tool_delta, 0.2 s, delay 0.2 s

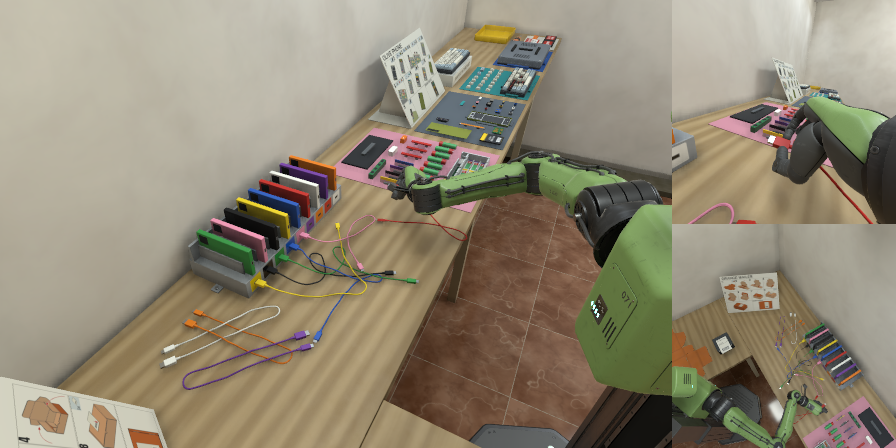R 159 715 1043, -36 78 51, 36 -39 85, 4, tips 19 33 106, 19 59 108, 7 45 62, -10 44 56. Base. Camera 789, -2 63 78, 100 2 0

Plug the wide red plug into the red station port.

R501499500500500500496t500508496i501492495m500500500r500500500 B500500580
